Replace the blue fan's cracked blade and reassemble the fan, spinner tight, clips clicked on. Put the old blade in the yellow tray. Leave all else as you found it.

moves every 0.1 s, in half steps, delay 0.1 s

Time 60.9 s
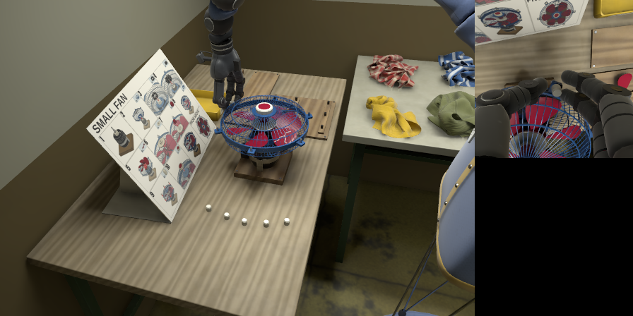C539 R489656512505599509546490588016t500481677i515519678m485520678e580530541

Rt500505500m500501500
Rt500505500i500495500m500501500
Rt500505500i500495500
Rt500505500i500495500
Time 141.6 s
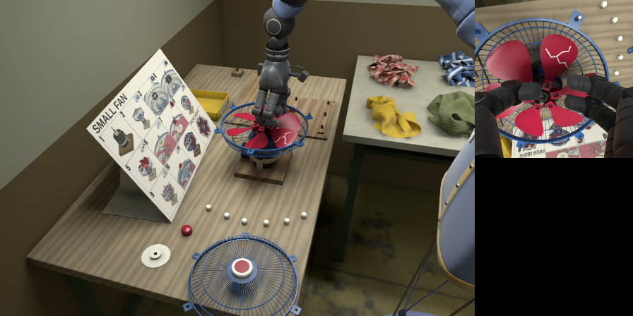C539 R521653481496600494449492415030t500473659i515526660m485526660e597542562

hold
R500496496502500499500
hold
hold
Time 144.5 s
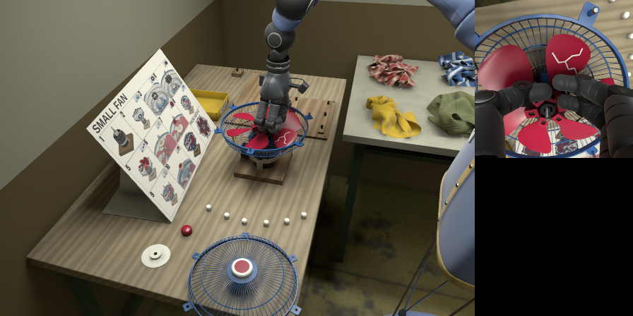C539 R521661481496600494449493415003t500486658i515507658m485516661e594545563

R502480496t500504498i500501501m500492497
R502480496t500503499i500502501m500493497
R501474497t500502499m500494497
R501466497t500501499i500502501
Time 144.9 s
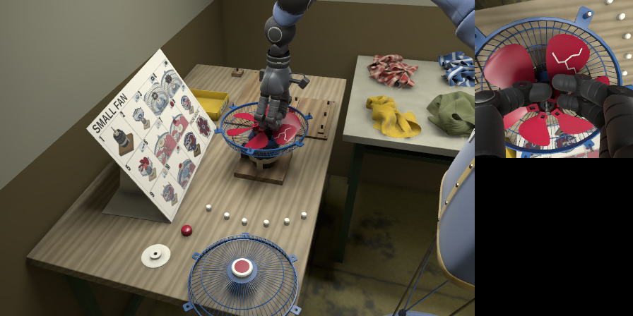C539 R521657481496600494449493415004t500485658i515508658m485516661e596543563

R501464497t500501499i500502501
R501478497t500501500m500495498
R501492497m500496498
Rt500502499
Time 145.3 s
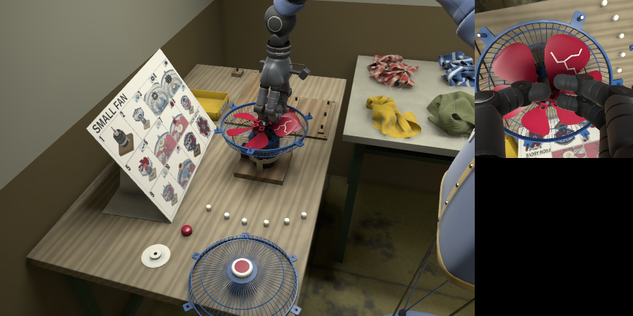C539 R521651481496600494449493415005t500484659i515509659m485514661e597541562

hold
R501492497m500497499
R500470500502496499500
R495446508503488501500e521472496
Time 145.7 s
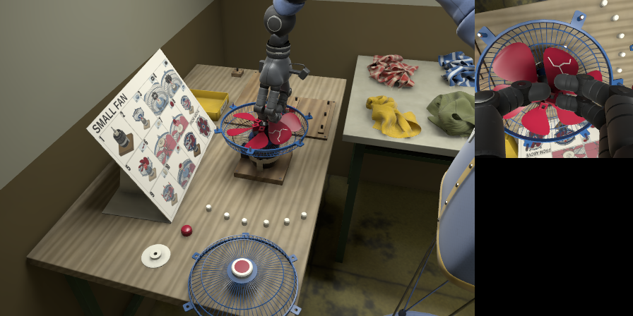C539 R521650482496600494449493414005t500484659i515510659m485514660e598540562

R485432524502472503500e533464496
R477432541503456505500e538458492
R471448552506444506500e539446482
R467466557506440506500e530456483
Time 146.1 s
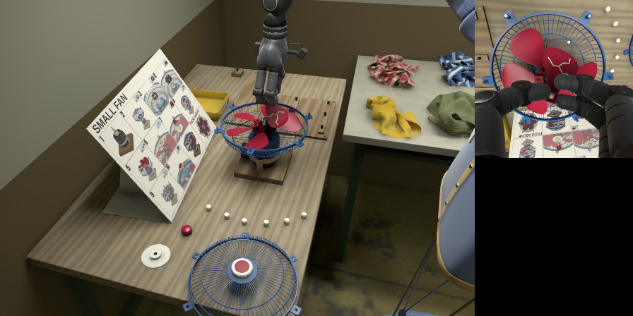C539 R517637488495600495472494404005t500484659i515510659m485514661e605530559

R465480556507438507500i500501501m500498499e518480495
R466490558509438506500e513494501
R469496558509438506500e508498502
R467496557509438506500t500502499e505512511
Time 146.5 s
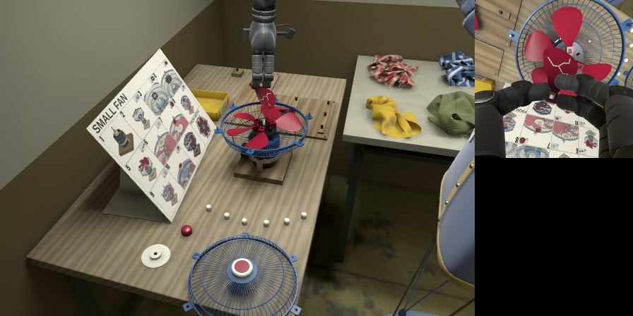C539 R510634501493600496517498401005t500484659i515510660m485514661e608526558

R467494557510436508500
R469498556510436505500
R469496556510438505500
R467500557510438505500
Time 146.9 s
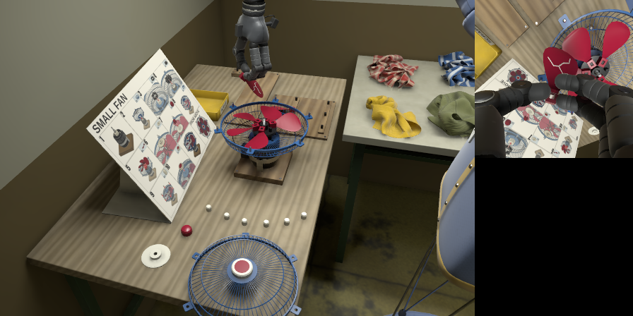C539 R503634514490600498560504420006t500484659i515510660m485514661e609527559

R467508557512438507500e497500499
R467516557513438506500e493508504
R467518557512438504500e490520511
R469522556512438504500e488540522
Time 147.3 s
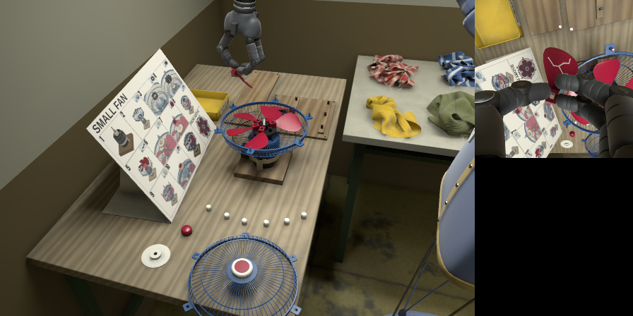C539 R495637527487599500589511456006t500484659i515510660m485514661e607529560

R469524558512438504500e489542524
R469522558512438504500e487538520
R469522556514440503500e485542521
R468522554515440505500
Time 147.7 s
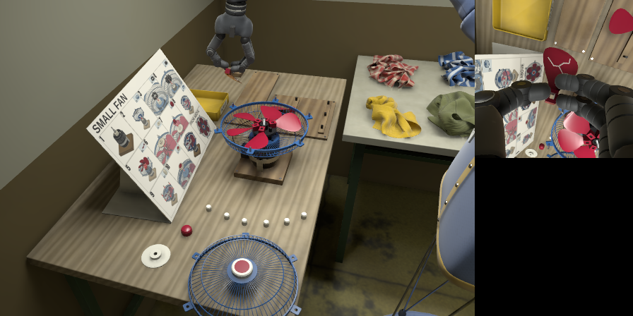C539 R488642540485599501599515501006t500484659i515510660m485514661e605537564

R468522554514438503500e485540517
R468520554514438503500e484540515
R467524557516438502500e484538512
R469524558516438502500e481540512
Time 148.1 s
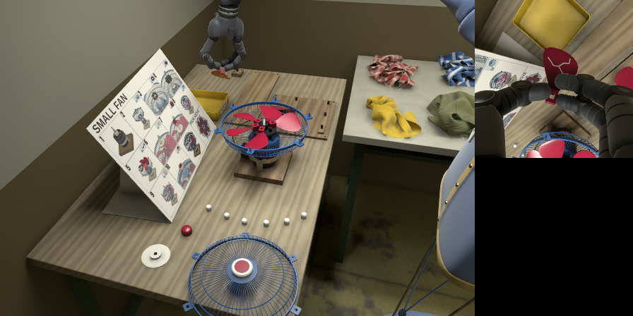C539 R481647552482598503588514546006t500484659i515510660m485514661e602543566

R469522556516440502500e482534509
R467526557517440504500e481542512
R467538557518440503500e480548513
R471560552517442501500e476564518
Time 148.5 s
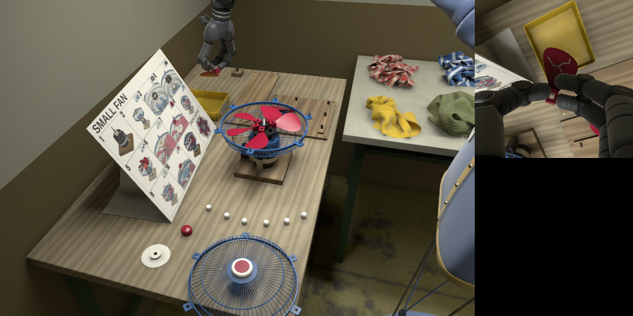C539 R473654565479598505558508581006t500484659i515510660m485514661e598551568

R478582540513454501500e477572520
R485592529510468501500
R492576517507480503500
R496548505504490502500
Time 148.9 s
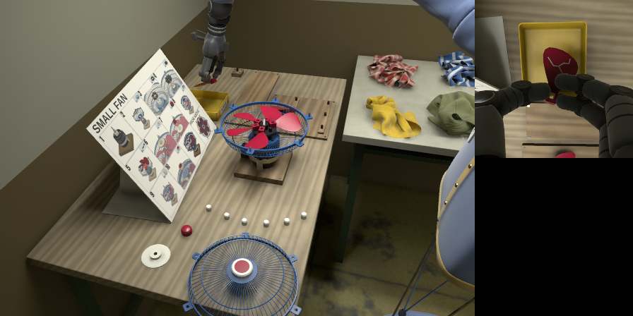C539 R469671574478597507531501595006t500484659i515510660m485514661e594563571

R502520499503496501500
R501502497
hold
hold
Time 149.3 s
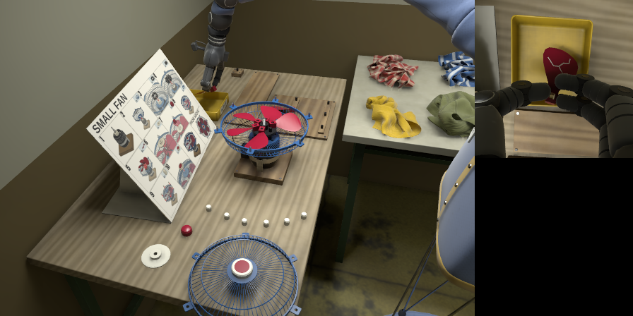C539 R468676575478597507528499596006t500484659i515510660m485514661e593564571

R501516497499500503500
R501536497
R501552497
R500554496
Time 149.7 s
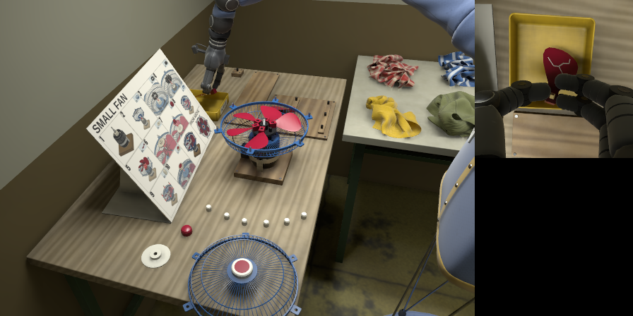C539 R468681575477597507528500596006t500484659i515510660m485514661e593568572

R500548496
R502538496
R503528498
R503522498
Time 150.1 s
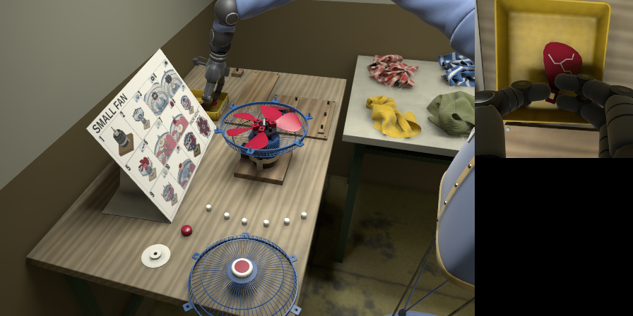C539 R468692575477597507528500596006t500484659i515510660m485514661e591573573

R501512497
hold
hold
hold
